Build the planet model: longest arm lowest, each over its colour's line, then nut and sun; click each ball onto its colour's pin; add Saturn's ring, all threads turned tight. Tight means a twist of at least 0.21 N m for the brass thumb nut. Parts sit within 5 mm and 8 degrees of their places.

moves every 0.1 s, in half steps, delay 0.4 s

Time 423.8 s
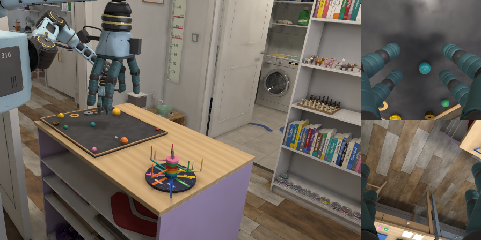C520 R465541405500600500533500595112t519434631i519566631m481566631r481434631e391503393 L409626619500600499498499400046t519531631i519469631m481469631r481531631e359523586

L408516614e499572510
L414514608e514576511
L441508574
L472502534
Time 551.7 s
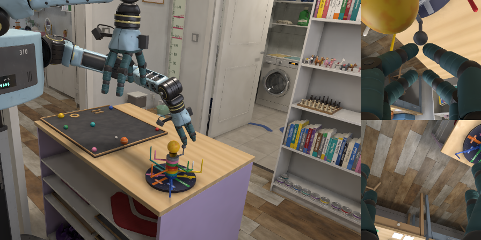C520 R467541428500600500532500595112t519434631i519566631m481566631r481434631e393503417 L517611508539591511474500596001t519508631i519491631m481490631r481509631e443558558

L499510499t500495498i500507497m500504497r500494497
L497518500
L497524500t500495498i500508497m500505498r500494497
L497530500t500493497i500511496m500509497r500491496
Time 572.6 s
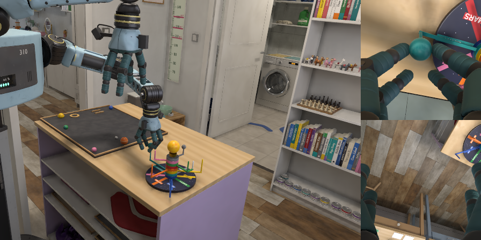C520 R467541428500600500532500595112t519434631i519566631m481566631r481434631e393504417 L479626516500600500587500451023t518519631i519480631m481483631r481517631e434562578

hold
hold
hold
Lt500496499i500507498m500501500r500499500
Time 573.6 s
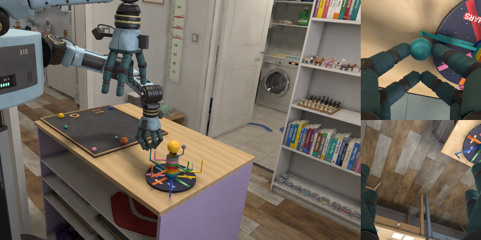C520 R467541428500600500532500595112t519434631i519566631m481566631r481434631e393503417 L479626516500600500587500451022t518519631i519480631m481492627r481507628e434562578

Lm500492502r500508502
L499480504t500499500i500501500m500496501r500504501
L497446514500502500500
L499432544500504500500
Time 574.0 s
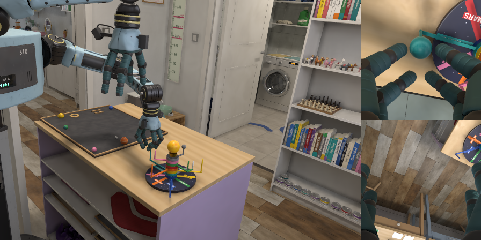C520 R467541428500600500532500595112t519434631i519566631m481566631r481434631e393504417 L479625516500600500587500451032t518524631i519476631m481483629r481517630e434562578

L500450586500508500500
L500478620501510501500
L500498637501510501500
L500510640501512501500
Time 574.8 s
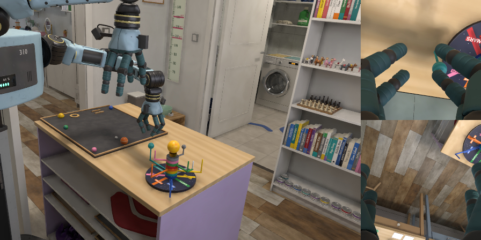C520 R467541428500600500532500595112t519434631i519566631m481566631r481434631e393504417 L480616539500600500584500445031t518523631i519477631m481478631r481522631e424554595

L500538634501512499500
L500540634501512499500
L501540633503512500500
L500540632503510500500
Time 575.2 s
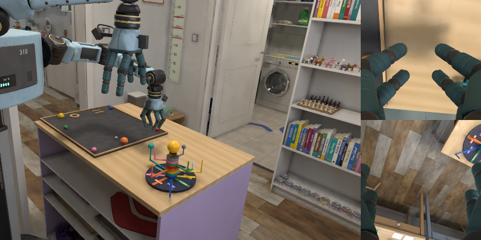C520 R467541428500600500532500595112t519434631i519566631m481566631r481434631e393504417 L480621564500600499579500439030t518523631i519477631m481478631r481522631e414550603

L500540634501510499500
L500530609501510499500
L498516562
L499504521
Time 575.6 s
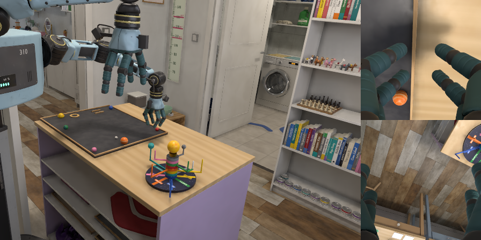C520 R467541428500600500532500595112t519434631i519566631m481566631r481434631e393504417 L481630592499600499574500433030t518523631i519477631m481478631r481522631e410549605

hold
hold
L497498497
hold
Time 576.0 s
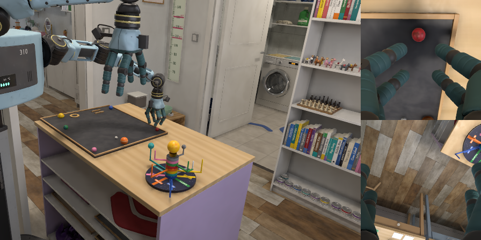C520 R467541428500600500532500595112t519434631i519566631m481566631r481434631e393504417 L481634607500600499571500430030t518523631i519477631m481478631r481522631e410550605

hold
L496530499
L494560497
L496562496
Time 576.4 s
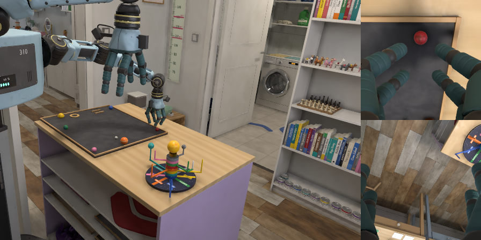C520 R467541428500600500532500595112t519434631i519566631m481566631r481434631e393504417 L482634607500600500571500430030t518523631i519477631m481478631r481522631e410550605

L497542497
L499518499
hold
L496502499t500495500i500506500m500505500r500494500
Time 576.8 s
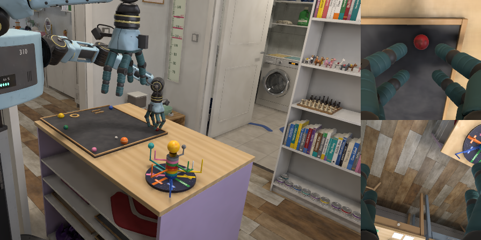C520 R467541428500600500532500595112t519434631i519566631m481566631r481434631e393504417 L481643607499600500571500430030t518523631i519477631m481478631r481522631e412554604

Lt500489500i500512500m500511500r500489500
Lt500495500i500504500m500503500r500497500
Lt500496499i500508498m500506498r500493498
L499502499t500494497i500512495m500510496r500489496
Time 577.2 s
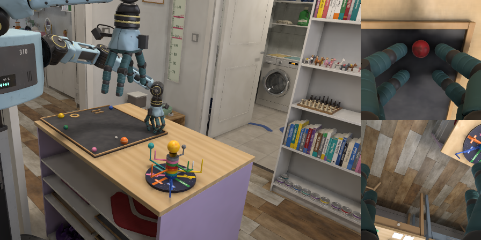C520 R467541428500600500532500595112t519434631i519566631m481566631r481434631e393504417 L481645606500600500571500430026t518521631i519478631m481480631r481521631e413555603

Lt500492497i500514495m500513495r500487495
Lm500510497
Lr500495498
L497492500
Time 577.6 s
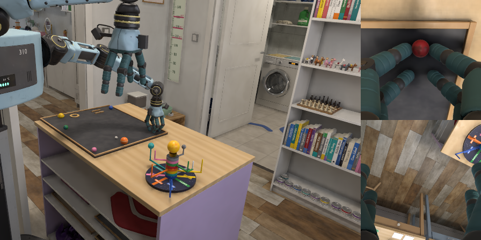C520 R467541428500600500532500595112t519434631i519566631m481566631r481434631e393504417 L481645607500600500571500430016t518516630i519484630m481487629r481513630e413555603

L499454499
L499416499
L496422499
hold
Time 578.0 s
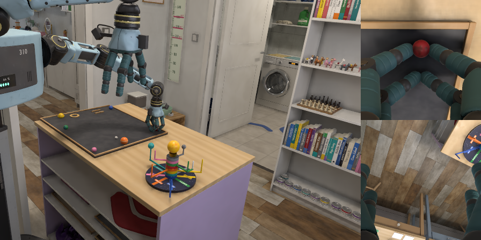C520 R467541428500600500532500595112t519434631i519566631m481566631r481434631e393504417 L481645607500600500571500430014t518515630i519485630m481494628r481507627e413555603

hold
hold
hold
hold
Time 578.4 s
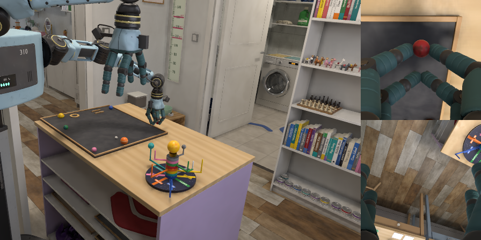C520 R467541428500600500532500595112t519434631i519566631m481566631r481434631e393504417 L481633607500600500571500430014t518515630i519485630m481494628r481507628e409550606

hold
hold
hold
L511488463500468500500
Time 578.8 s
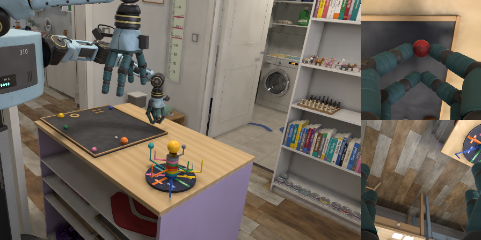C520 R467541428500600500532500595112t519434631i519566631m481566631r481434631e393504417 L481633607500600500571500430014t518515630i519485630m481494628r481507628e410550606

L523480425500434500500
L531474399501414499500e529508481
L533474395501408499500e538510476
L533474398500408500500
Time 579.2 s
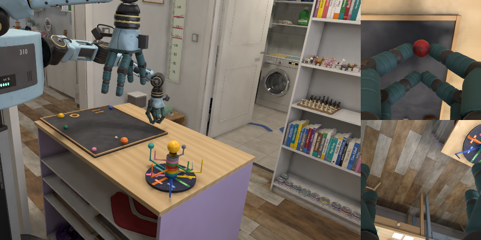C520 R467541428500600500532500595112t519434631i519566631m481566631r481434631e393504417 L482633605500600500575500433014t518515630i519485630m481494628r481507628e410550605

L531474396500408500500
L531476396500408500500
L533474395500408500500
L534474396499406499500
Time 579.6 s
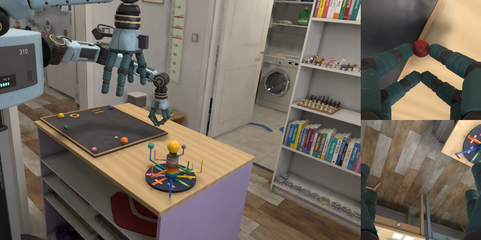C520 R467541428500600500532500595112t519434631i519566631m481566631r481434631e393504417 L488629587500600500599500483014t518515630i519485630m481494628r481507628e416551602

L533474398499408499500
L531474396500408500500
L531474396500408500500
L531474396501408499500
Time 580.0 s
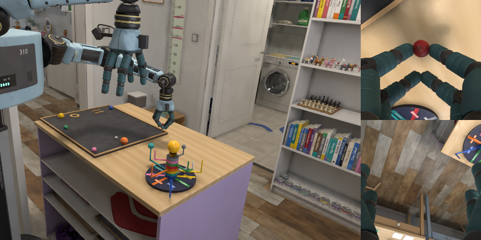C520 R467541428500600500532500595112t519434631i519566631m481566631r481434631e393504417 L494624568500600500592500540014t518515630i519485630m481494628r481507628e424555595

L531474396501408499500
L531476396501408499500
L531474396499406499500
L531474396499406499500
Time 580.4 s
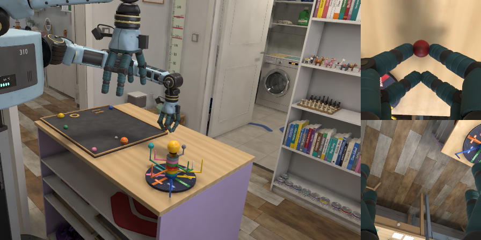C520 R467541428500600500532500595112t519434631i519566631m481566631r481434631e393503417 L501619547500600500549500587014t518515630i519485630m481494628r481507628e432557584

L529476402500412497500
L519482432501440499500
hold
hold
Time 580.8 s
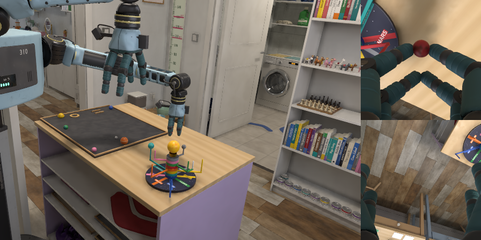C520 R467541428500600500532500595112t519434631i519566631m481566631r481434631e393503417 L507616531499600500500500600014t518515630i519485630m481494628r481507628e440557568

hold
L496498501499500499500
hold
hold
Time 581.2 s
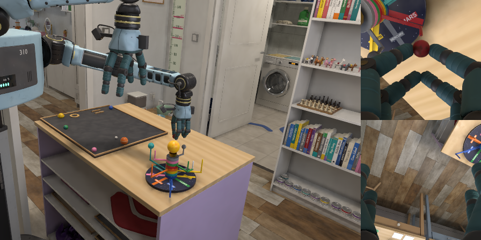C520 R467541428500600500532500595112t519434631i519566631m481566631r481434631e393503417 L510614522500600500473500596014t518515630i519485630m481494628r481507628e443557560

L493520496
L490538496
L490544496
L494536497
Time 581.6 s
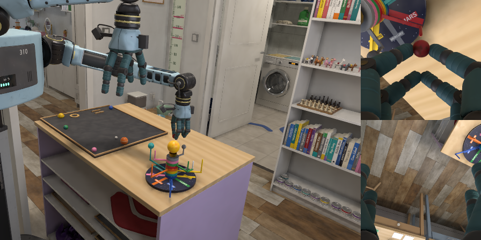C520 R467541428500600500532500595112t519434631i519566631m481566631r481434631e393503417 L510614522500600500473500596014t518515630i519485630m481494628r481507628e442557560

L496522499
hold
hold
hold
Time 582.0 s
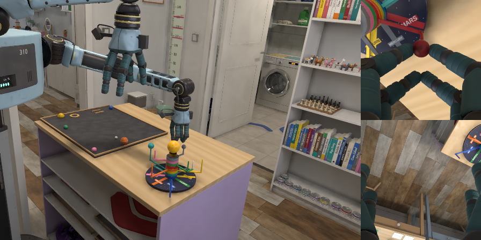C520 R467541428500600500532500595112t519434631i519566631m481566631r481434631e393503417 L509621522500600500473500596014t518516630i519485630m481494628r481507628e442560560

Lt500496499i500505499m500501500r500498500
Lt500501500i500499500m500499500r500500501
Lt500502500i500498500m500498500r500502500
Lt500502500m500498500
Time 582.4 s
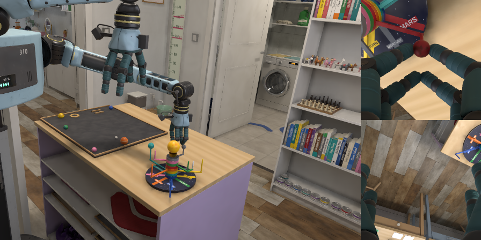C520 R467541428500600500532500595112t519434631i519566631m481566631r481434631e393503417 L509622522500600500474500596014t518516630i519485630m481494628r481507628e442560560

hold
Lr500501500
L497488500
L494472500
L496466499t500497501i500503501m500498503r500502503
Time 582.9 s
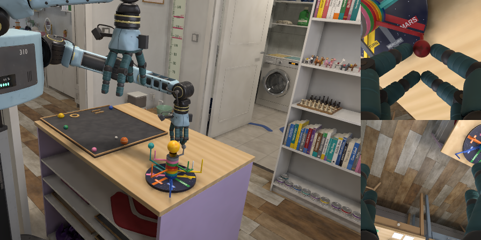C520 R467541428500600500532500595112t519434631i519566631m481566631r481434631e393503417 L509622521500600500473500596019t518518630i519483630m481492628r481508628e442560559

L496474499
Lt500496501i500504501m500499503r500501503
L497494500t500495500i500505500m500502501r500498501
Lt500494500i500506500m500504501r500496501
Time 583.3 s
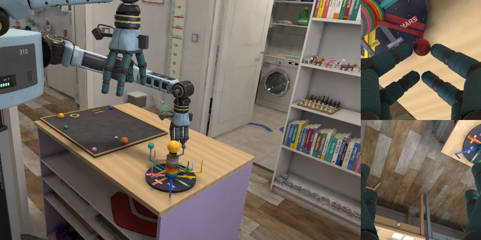C520 R467541428500600500532500595112t519434631i519566631m481566631r481434631e393503417 L509619521500600500473500596018t518518631i519483631m481491629r481509628e442559561

Lt500494500i500506500m500505500r500495500
L496498499t500494500i500506500m500505500r500495500
Lt500494500i500505500
Lt500497499i500504498m500505498r500495498
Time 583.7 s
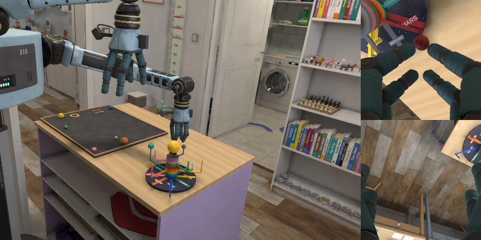C520 R467541428500600500532500595112t519434631i519566631m481566631r481434631e393503417 L509617522500600500473500596009t518513631i519488631m481490631r481510631e442558561

Lt500494497i500510496m500511495r500489495
Lt500496498i500507497m500508497r500492497
hold
hold
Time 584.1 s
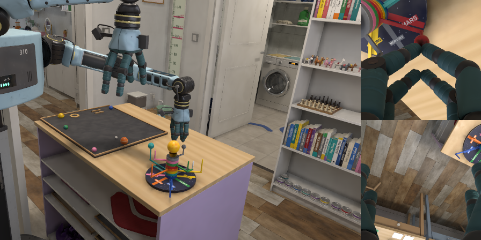C520 R467541428500600500532500595112t519434631i519566631m481566631r481434631e393503417 L509617521500600500473500596000t518506631i519494631m481494632r481506631e442558561

L494498500m500507497r500493497
Li500505498r500494497
Lt500497499m500506497
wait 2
L497508500t500497498
L497518500
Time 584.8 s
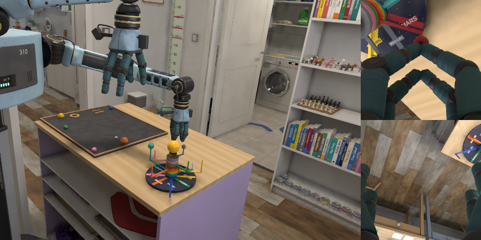C520 R467541428500600500532500595112t519434631i519566631m481566631r481434631e393503417 L508617522500600500473500596000t518506631i519494631m481494632r481506632e442558561

L497526500m500505497r500495497
L497530500t500494497i500508496m500510495r500491495
L497530500i500509496r500490496
hold
Lt500492498m500510496
